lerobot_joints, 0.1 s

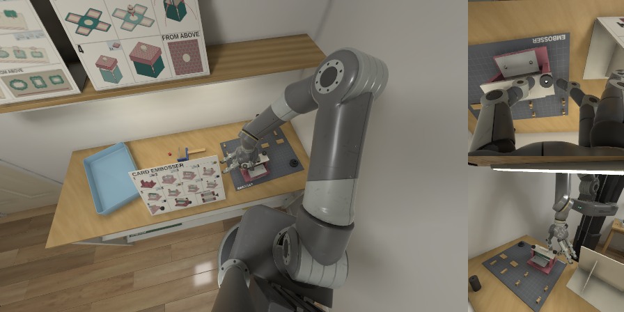R joints -10 45 30 122 -58 30 -47, 412 263 143, -1 1 -100, -48 88 1, 42, tips 0 -34 176, 30 121 160, 0 31 178, -30 125 157. Torso joints 927. Base. Head 20 61. Camera 3 180 979, 46 17 -87, 35 -94 0
{"j1.pos": -10.0, "j2.pos": 45.2, "j3.pos": 29.6, "j4.pos": 121.7, "j5.pos": -58.3, "j6.pos": 30.0, "j7.pos": -46.7, "grip.pos": 27, "thumb_x.pos": 0.0, "thumb_y.pos": -34.1, "thumb_z.pos": 176.3, "index_x.pos": 30.3, "index_y.pos": 121.2, "index_z.pos": 160.1, "middle_x.pos": 0.0, "middle_y.pos": 30.7, "middle_z.pos": 178.3, "ring_x.pos": -30.3, "ring_y.pos": 124.7, "ring_z.pos": 157.0, "t1.pos": 927.3, "forward.pos": 0.0, "left.pos": 0.0, "turn_left.pos": 0.0, "pan.pos": 20.2, "tilt.pos": 60.6}

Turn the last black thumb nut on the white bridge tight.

{"j1.pos": -9.8, "j2.pos": 45.3, "j3.pos": 29.7, "j4.pos": 121.7, "j5.pos": -58.3, "j6.pos": 30.1, "j7.pos": -47.0, "grip.pos": 26, "thumb_x.pos": 0.0, "thumb_y.pos": -32.1, "thumb_z.pos": 176.3, "index_x.pos": 30.3, "index_y.pos": 126.2, "index_z.pos": 156.1, "middle_x.pos": 0.0, "middle_y.pos": 28.7, "middle_z.pos": 178.3, "ring_x.pos": -30.3, "ring_y.pos": 125.0, "ring_z.pos": 157.0, "t1.pos": 927.5, "forward.pos": 0.0, "left.pos": 0.0, "turn_left.pos": 0.0, "pan.pos": 20.2, "tilt.pos": 60.6}
